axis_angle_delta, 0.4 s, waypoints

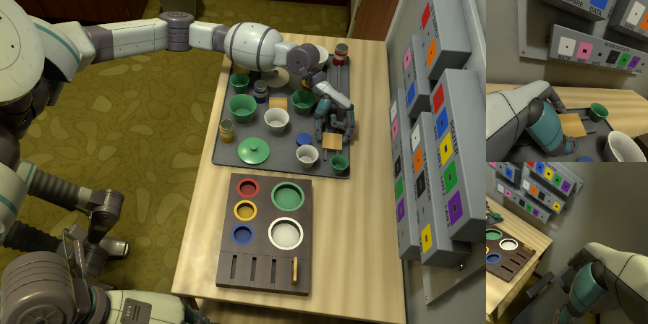R 576 -395 321, 0 0 -100, 100 0 0, 119, tips 21 -14 152, 30 130 154, 6 130 155. L 902 259 24, -1 -70 -71, -100 2 0, 34, tips 21 -20 153, 21 -95 155, 9 -54 86. Base. Camera 727 -524 1060, -7 54 -84, 99 12 -1

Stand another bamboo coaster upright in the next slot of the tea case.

right position: 0.0 0.0 0.0
left position: 0.0 0.0 0.7; gripper: 1.9; thumb: 0.1 -2.0 -0.3; index: 0.2 2.0 -0.3; middle: 0.0 0.0 -0.6
base: 0.0 0.0 0.0
